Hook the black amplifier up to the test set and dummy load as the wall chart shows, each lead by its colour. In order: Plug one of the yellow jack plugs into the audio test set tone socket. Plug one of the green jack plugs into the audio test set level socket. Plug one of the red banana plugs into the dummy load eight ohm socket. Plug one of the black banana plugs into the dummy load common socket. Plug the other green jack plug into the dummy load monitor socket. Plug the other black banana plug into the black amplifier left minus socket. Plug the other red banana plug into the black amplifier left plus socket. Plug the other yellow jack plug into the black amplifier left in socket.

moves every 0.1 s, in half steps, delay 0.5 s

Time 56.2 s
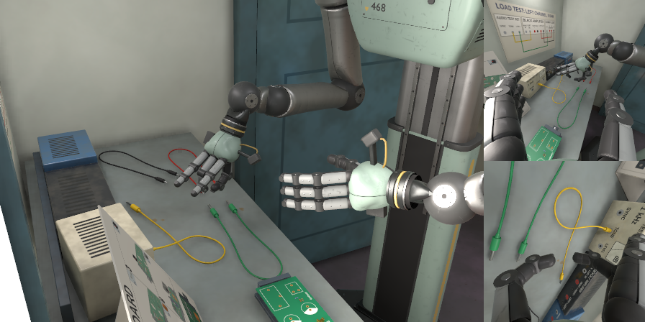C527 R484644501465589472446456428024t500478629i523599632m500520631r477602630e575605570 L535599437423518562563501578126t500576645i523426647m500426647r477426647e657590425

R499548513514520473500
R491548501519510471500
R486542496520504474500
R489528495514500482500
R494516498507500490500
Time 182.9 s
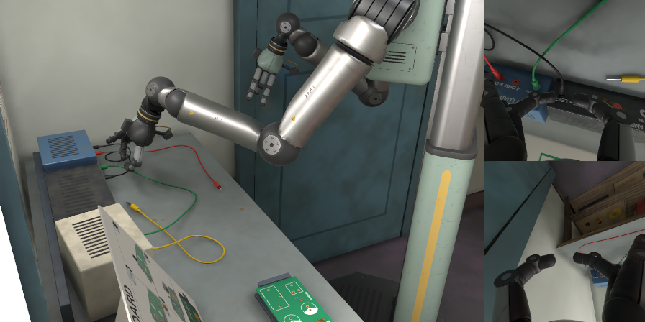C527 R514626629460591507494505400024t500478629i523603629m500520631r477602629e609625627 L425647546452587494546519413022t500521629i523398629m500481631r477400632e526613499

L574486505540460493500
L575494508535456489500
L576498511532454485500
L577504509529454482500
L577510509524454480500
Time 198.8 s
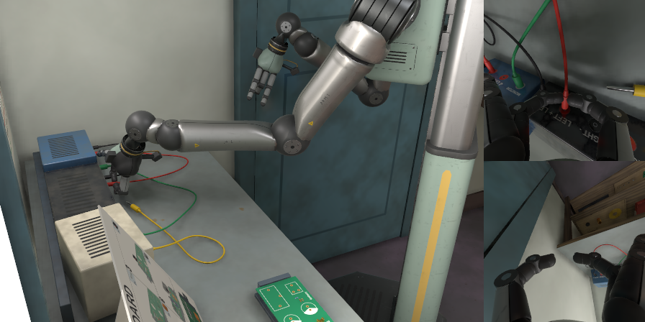C527 R514626630460591507494505400024t500478629i523603629m500520631r477602629e609625627 L416660536452585522534541416003t500513628i523397629m500492630r477400631e533616513

L486492492493502495500
L487492490520502498500
L489492491533502505500
L489492491536500513500
L491494492536498517500
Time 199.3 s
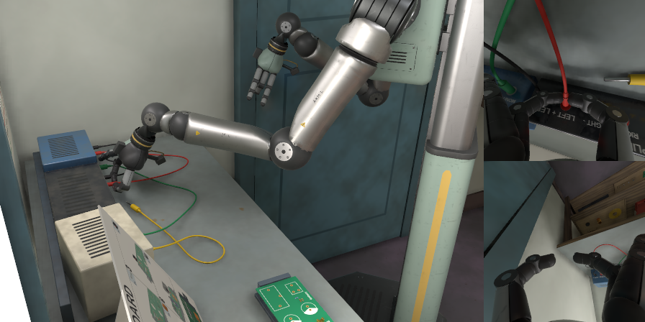C527 R514625629460591507494505400024t500478629i523603629m500520631r477602629e609625627 L415660535445583492536515408004t500513629i523397629m500492630r477401632e528614499

L491494490532498518500
L489494491508500506500
L488494493482500492500
L488494493468498489500
L488494493466498488500
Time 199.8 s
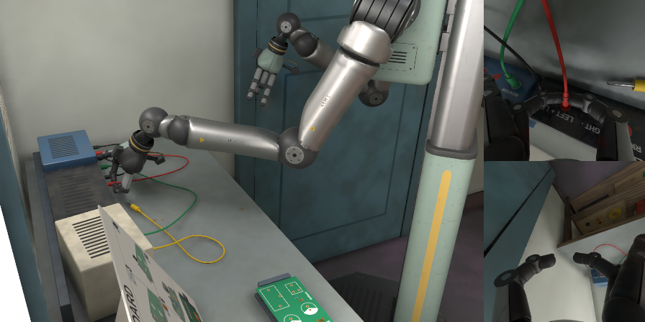C527 R514625630460591507494505400024t500478629i523603629m500520631r477602629e609625627 L415659535441579515533541415004t500513629i523397628m500492630r477406636e538619508

L490494493469500487500
L490494493472500488500
L490494493494500499500
L491494492518500510500
L491494492518500510500
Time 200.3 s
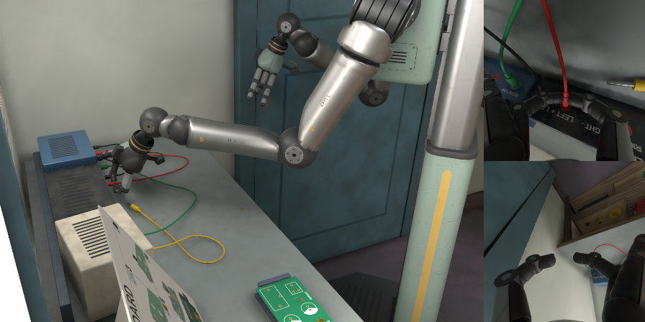C527 R514625629460591507494505400024t500478629i523603629m500520631r477602629e609625627 L415660535444583507534531411004t500513629i523397628m500492630r477406636e535618505

hold
hold
L490494493504498502500
L489494491512498507500
L489494491523500512500
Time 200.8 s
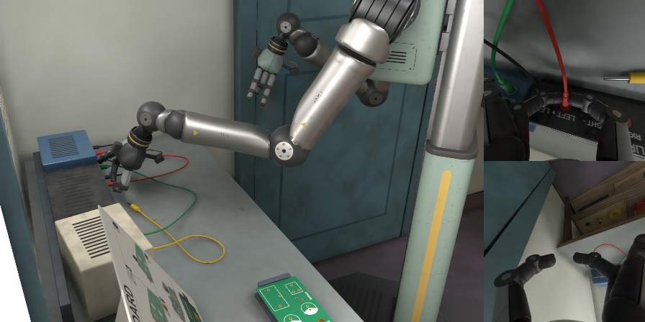C527 R514625630460591507494505400024t500478629i523603629m500520631r477602629e609625627 L415660535447585502535524409004t500513629i523397628m500492630r477406636e530616503

L489494491531500515500
L489494491531498515500
L489494491508498506500
L489494491483498495500
L486496492470500489500
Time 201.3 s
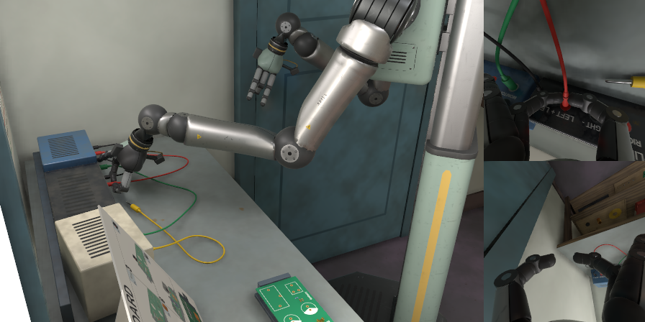C527 R514626630460591507494505400024t500478629i523603629m500520631r477602629e609625627 L415660535444583507534531411004t500513629i523397628m500492630r477406636e533617504

L488496493467500486500
L488494493469498487500
L486496492473498491500
L489494491496500500500
L489494491519500510500
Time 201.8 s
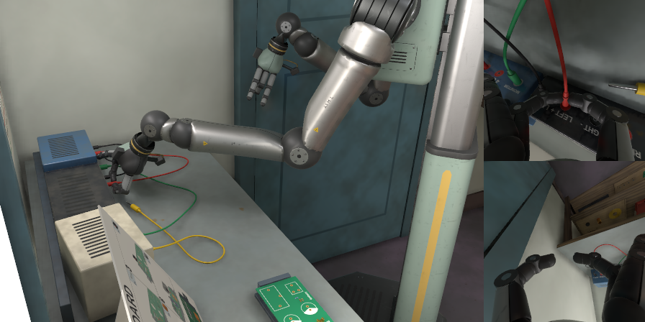C527 R514625630460591507494505400024t500478629i523603629m500520631r477602629e609625627 L415660535443582509534534412004t500513628i523397628m500492630r477406636e535618505

L487494490532500516500
L489494491536500517500
L489494489534498517500
L488494488529498514500
L489494491507500505500
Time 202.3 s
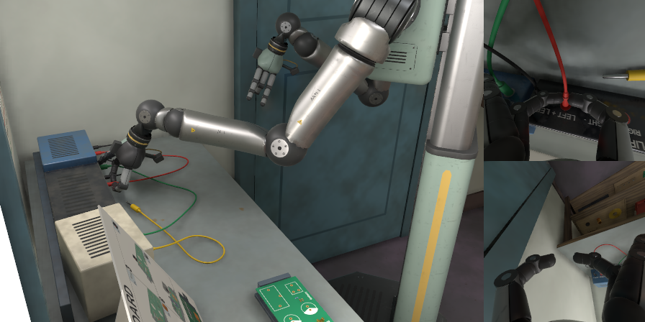C527 R514626630460591507494505400024t500478629i523603629m500520631r477602629e609625627 L415660535448585498536520409004t500513629i523397628m500492630r477406636e528614502

L489494491481498494500
L488496493469498487500
L488496493467500486500
L491496492480500491500
L491496492492498499500
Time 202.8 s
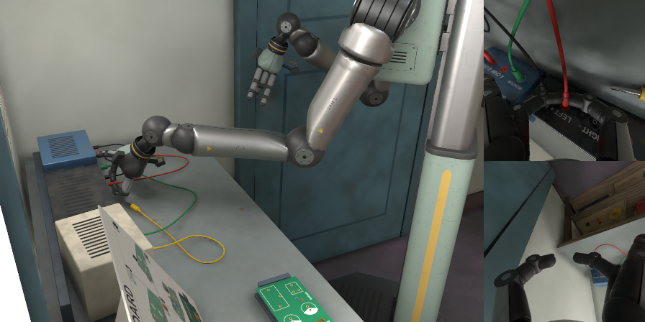C527 R514626630460591507494505400024t500478629i523603629m500520631r477602629e609625627 L414659535439576520531547417004t500513628i523397628m500492630r477406636e540620510

hold
hold
L491494492502500501500
L489494491511500505500
L489494491524498510500
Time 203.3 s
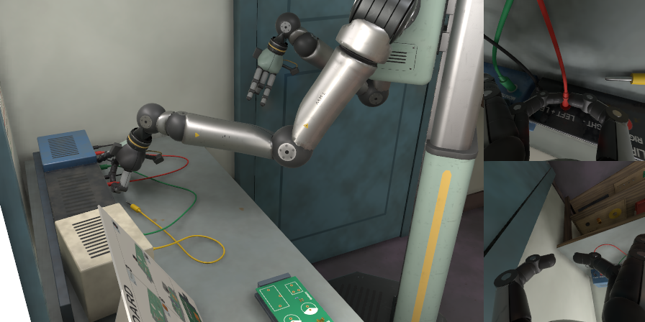C527 R514626630460591507494505400024t500478629i523603629m500520631r477602629e609625627 L414660535446584503535525410004t500513628i523397628m500492630r477406636e532616504

L487494490531498515500r500501501
L487494490531498515500r500505504
L489494491510498507500r500506505
L488496493483498495500
L486496492469496487500r500505503
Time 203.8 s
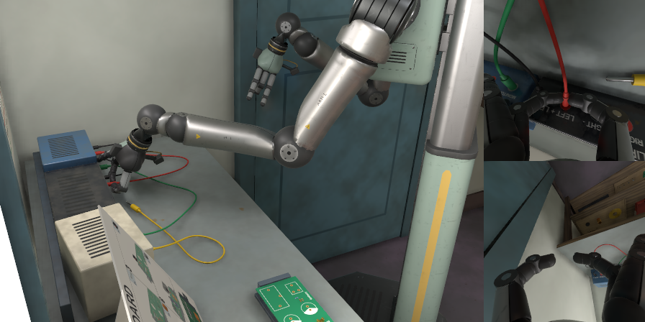C527 R514626630460591507494505400024t500478629i523603629m500520631r477602629e609625627 L414659535444582510534533412004t500513628i523397628m500492630r477406636e535618506

L486496492467496486500r500501500
L486496492469498487500
L486496492474496489500
L486494492496496498500
L487494490520496509500
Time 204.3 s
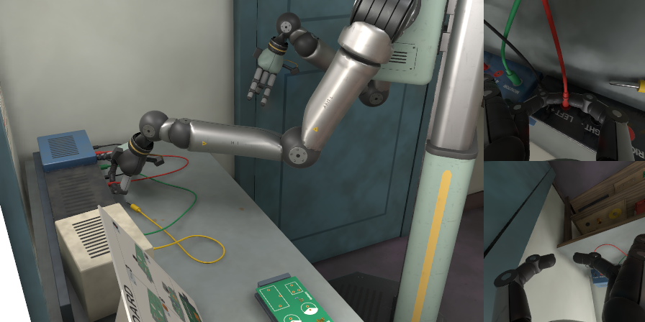C527 R514625630460591507494505400024t500478629i523603629m500520631r477602629e609625627 L414660535442581511533536412004t500513629i523397628m500492630r477408638e537619507

L489494491531496513500
L489494491537494516500
L487492490537494516500
L487492490535492515500r500489492
L487494490524492510500
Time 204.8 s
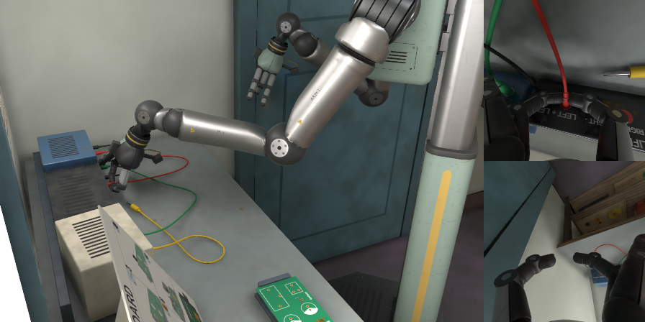C527 R514626630460591507494505400024t500478629i523603629m500520631r477602629e609625627 L414660534447585501533522408004t500514629i523397628m500492630r477409638e530615503

Lr500488491
Lr500488489
Lr500489490
L499500497500500500500t500486492i500499499m500522485r500497497
L496498494500500500500t500495497m500510495r500503503
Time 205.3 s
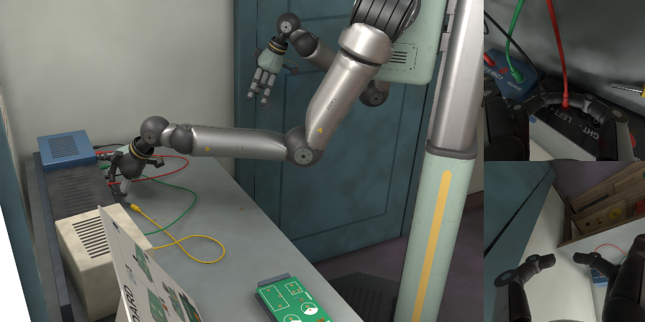C527 R514625630460591507494505400024t500478629i523603629m500520631r477602629e609625627 L414660535438575522529548417004t500513628i523397628m500492630r477408638e539619510

L491494492502496501500t500501500i500499500m500501500r500507506
L489494491m500501500
Lt500501500m500499500
L499500497t500501500i500501501
Lt500503500i500502502m500498500r500500501
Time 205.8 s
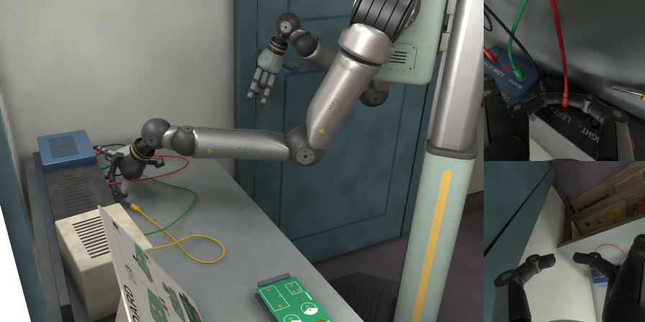C527 R514626630460591507494505400024t500478629i523603629m500520631r477602629e609625627 L414659535438575523530550419004t500513628i523397628m500492630r477395627e540620511

Lt500507501i500502502m500492500
Lt500509501i500499500m500488500r500499499
Lt500506500r500498499
Lt500502500m500495500r500498498
Li500501501
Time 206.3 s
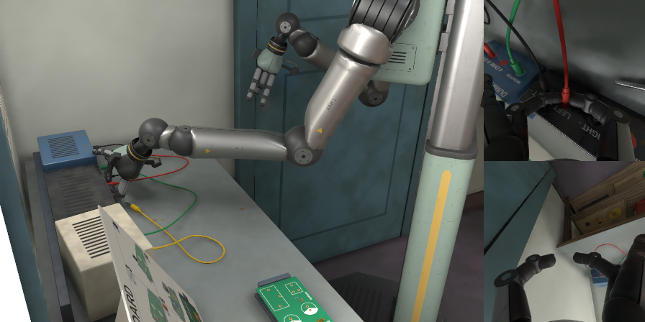C527 R514626629460591507494505400024t500478629i523603629m500520631r477602629e609625627 L412659534437574522531551420008t500515628i523397628m500490630r477400631e539619511

Lm500501500
L504498500i500499499
L506498501
L507498503
L507498503
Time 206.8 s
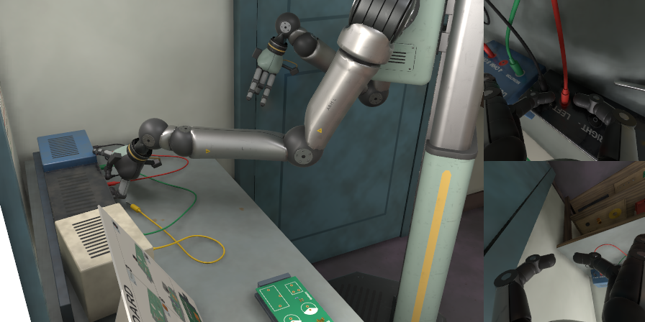C527 R514626629460591507494505400024t500478629i523603629m500520631r477602629e609625627 L412659534437574522531551420026t500522629i523398630m500479630r477398629e539619511

L508498501
L508496501
L513492501
L520486500
L535474500494498498500
L549464497485498494500
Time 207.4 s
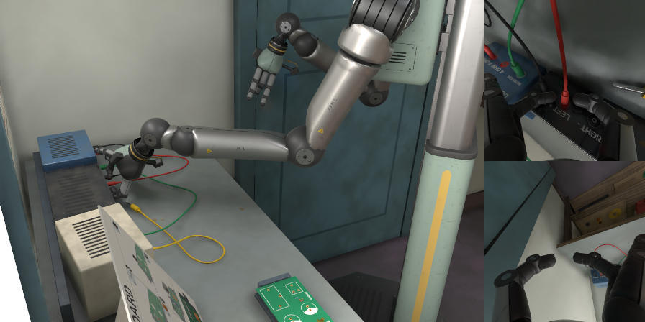C527 R514626629460591507494505400024t500478629i523603629m500520631r477602629e609625627 L413659534437574522531551420025t500522629i523398630m500480630r477398629e541620511

L557458494478502491500
L560460491472508490500
L554468481468520493500
L543474470467532495500
L531482463470542494500
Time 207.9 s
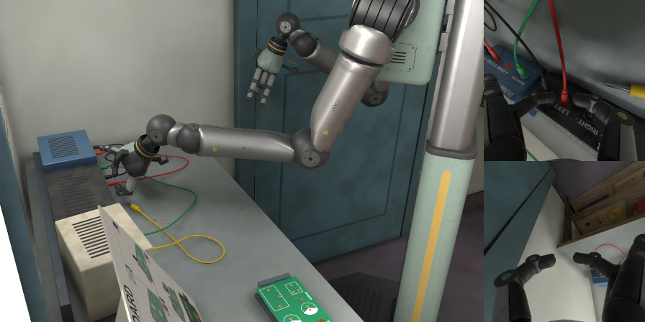C527 R514626629460591507494505400024t500478629i523603629m500520631r477602629e609625627 L420655534438576519533548418025t500522629i523398630m500480630r477398629e546622509

L525490461473546493500
L523500462475546487500
L522508464476544481500
L519516467477544477500
L516522468479542474500
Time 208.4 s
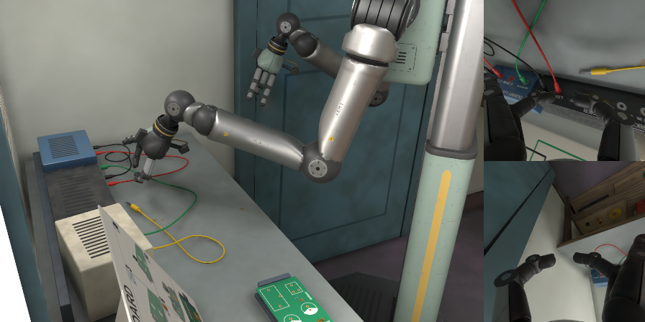C527 R514625629460591507494505400024t500478629i523603629m500520631r477602629e609625627 L433646529445583507518521404025t500522629i523398630m500480630r477398629e549623498

L508530475485534470500
L498538484489524465500
L491544492492514462500
L484544496495506465500
L487534499497502472500
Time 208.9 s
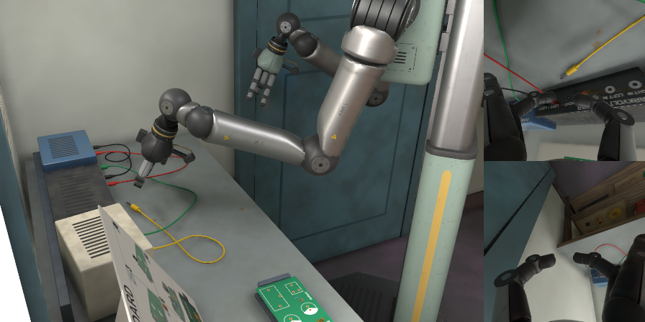C527 R514626629460591507494505400024t500478629i523603629m500520631r477602629e609625627 L439649519462592508476499403025t500522629i523398630m500480630r477398629e545622510

L493520501497500481500
L497508501
hold
L503498499500500500500
hold
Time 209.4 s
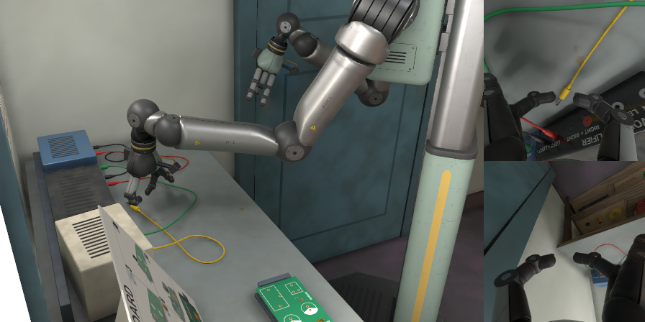C527 R514626629460591507494505400024t500478629i523603629m500520631r477602629e609625627 L438661516495600505460502408025t500522629i523398630m500480630r477398629e528614510

L502498501
hold
L499500502
L497502501500502500500
L495504502
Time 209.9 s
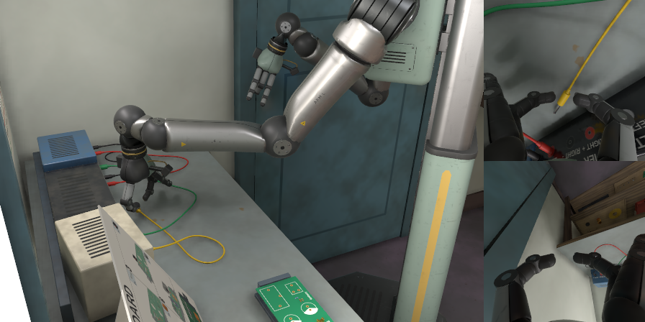C527 R514625629460591507494505400024t500478629i523603629m500520631r477602629e609625627 L438663516501600504460504408025t500522629i523398630m500480630r477398629e525612509

L493506501500502500500
L493506501500504500500
L495504502
L495504502500502500500
L495504502
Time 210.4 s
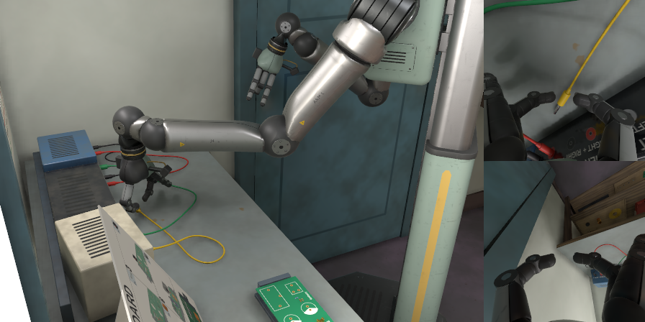C527 R514626629460591507494505400024t500478629i523603629m500520631r477602629e609625627 L437664516501600504460504409025t500522629i523398630m500480630r477398629e525612509

L497506501499502502500
L500508500
L503508499
L502508501500500500500
L502508501
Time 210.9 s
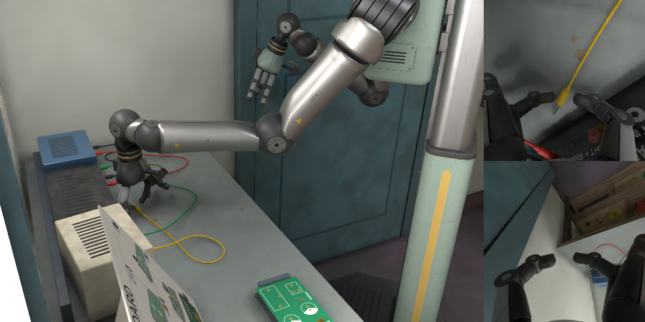C527 R514625629460591507494505400024t500478629i523603629m500520631r477602629e609625627 L434666517502600504458504410025t500522629i523398630m500480630r477398629e522610507

L502508501
L503508499
L502498501
L504496502
hold
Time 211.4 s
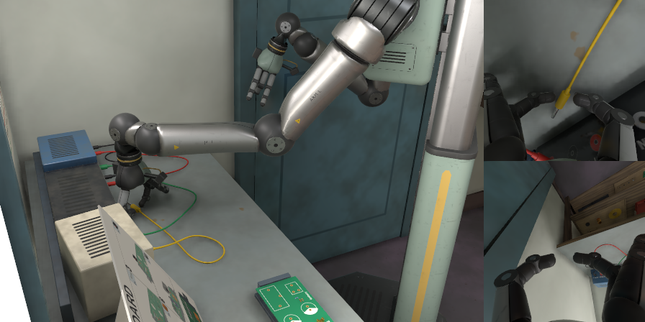C527 R514625629460591507494505400024t500478629i523603629m500520631r477602629e609625627 L434669517501600503457504410025t500522629i523398630m500480630r477398629e522610506

hold
hold
hold
L502500501
L502502501
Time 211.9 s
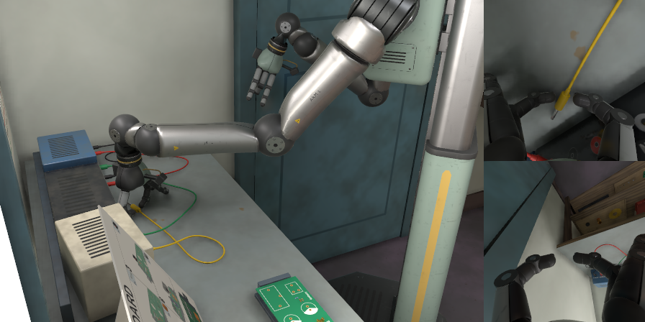C527 R514626629460591507494505400024t500478629i523603629m500520631r477602629e609625627 L434669517501600503457504410024t500522629i523398630m500480630r477398629e522610506

Lt500500501
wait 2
Lt500498500i500499499m500503500
Lt500496500m500505500
hold
Lm500505500
Lt500497500m500505500
Lm500505500
Lt500497501m500505500
Lt500498499m500505497r500501501
Lt500492495i500501501m500515490r500505504
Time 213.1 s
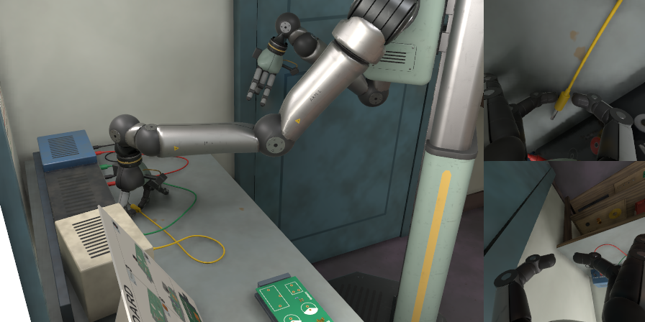C527 R514626629460591507494505400024t500478629i523603629m500520631r477602629e609625627 L434669516501600503457503410018t500519628i523399631m500483630r477398629e522610506

Lt500486490i500504504m500523482r500506505
Lt500484490i500507506m500523482r500506505
Lt500483491i500508506m500524484r500506505
Lr500506505
Li500507505r500507505
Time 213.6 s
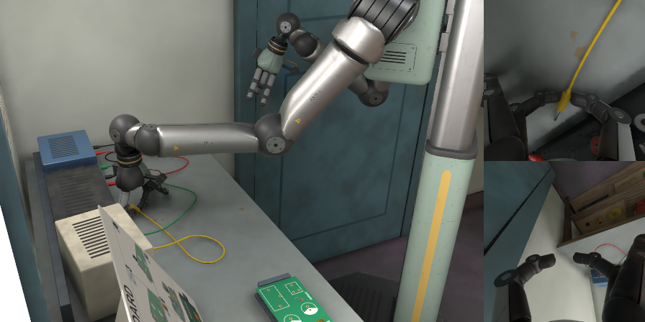C527 R514625629460591507494505400024t500478629i523603629m500520631r477602629e609625627 L434669516501600503457503410012t500517629i523399631m500488631r477398629e522610506

Li500507505m500525482r500507505
Lt500485490i500490492r500489491
Li500485486r500485487
Lr500485486
Li500493493r500494494
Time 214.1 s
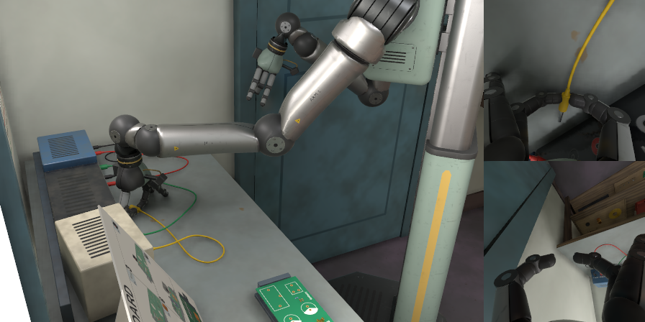C527 R514625629460591507494505400024t500478629i523603629m500520631r477602629e609625627 L434669517501600504457504410007t500515627i523405635m500490629r477404635e522610506

Li500501502r500502502
Li500504504r500505505
hold
hold
hold
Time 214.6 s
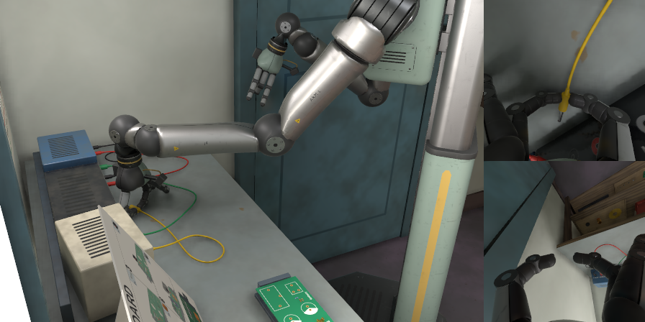C527 R514626629460591507494505400024t500478629i523603629m500520631r477602629e609625627 L434669517502600504457504410007t500514627i523394626m500490629r477394626e522610506

hold
L503490499
L503478499
L504462500500496504500
L510450498500490511500
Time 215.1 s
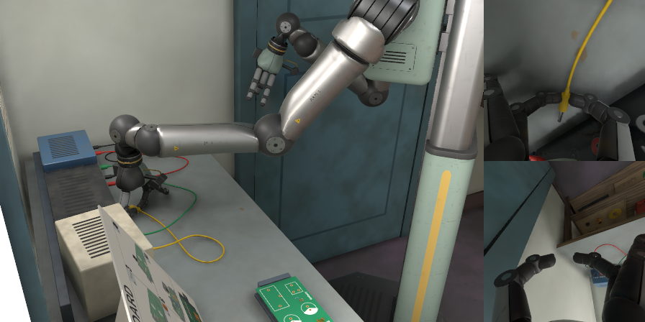C527 R514625629460591507494505400024t500478629i523603629m500520631r477602629e609625627 L434669517501600503457504410007t500514627i523400631m500490629r477397628e522610506

L518446494500482520500
L525446491503474529500
L531450487507468535500
L533454488508466538500
L533460488509466534500
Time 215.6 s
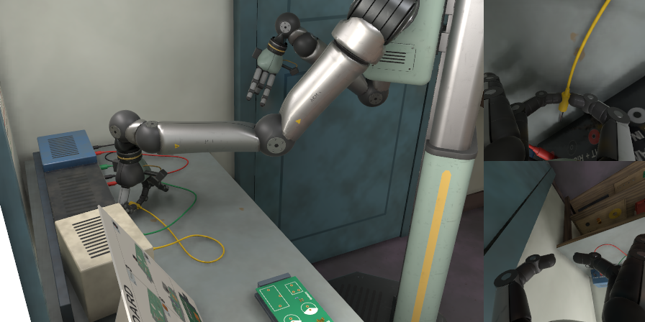C527 R514626629460592507494505400024t500478629i523603629m500520631r477602629e609625627 L434664516499600503459503409007t500514627i523400632m500490629r477397628e525612508

L531468487511466524500
L529484488508466506500
L526500489505466487500
L523514488501466472500
L523522488497468462500
